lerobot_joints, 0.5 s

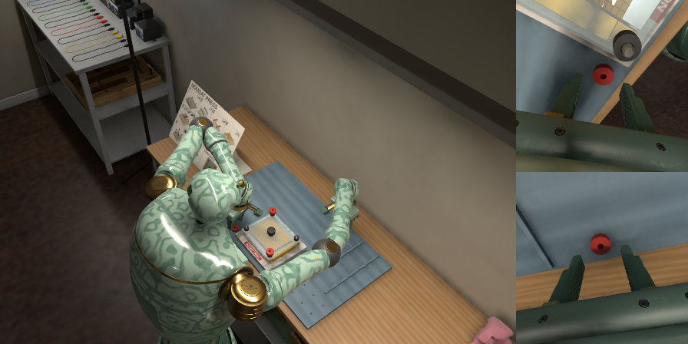R joints 88 4 -75 45 100 -104 -109, 656 -76 925, 14 0 -99, 0 100 0, 48. L joints 109 39 -113 139 115 -96 52, 312 170 920, -3 13 -99, -97 -25 -1, 48. Torso joints 299. Base. Camera -317 -775 2354, 43 55 -71, 80 -59 2
{"right_j1.pos": 88.1, "right_j2.pos": 3.9, "right_j3.pos": -74.6, "right_j4.pos": 44.6, "right_j5.pos": 99.5, "right_j6.pos": -104.0, "right_j7.pos": -108.6, "right_grip.pos": 43, "left_j1.pos": 109.0, "left_j2.pos": 39.1, "left_j3.pos": -113.1, "left_j4.pos": 138.7, "left_j5.pos": 114.7, "left_j6.pos": -96.4, "left_j7.pos": 52.4, "left_grip.pos": 43, "t1.pos": 299.4, "forward.pos": 0.0, "left.pos": 0.0, "turn_left.pos": 0.0}

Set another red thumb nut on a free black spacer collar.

{"right_j1.pos": 84.9, "right_j2.pos": 2.7, "right_j3.pos": -75.0, "right_j4.pos": 41.4, "right_j5.pos": 95.5, "right_j6.pos": -98.9, "right_j7.pos": -112.2, "right_grip.pos": 43, "left_j1.pos": 103.8, "left_j2.pos": 38.1, "left_j3.pos": -115.2, "left_j4.pos": 136.9, "left_j5.pos": 107.9, "left_j6.pos": -95.1, "left_j7.pos": 52.8, "left_grip.pos": 22, "t1.pos": 299.3, "forward.pos": 0.0, "left.pos": 0.1, "turn_left.pos": 0.0}
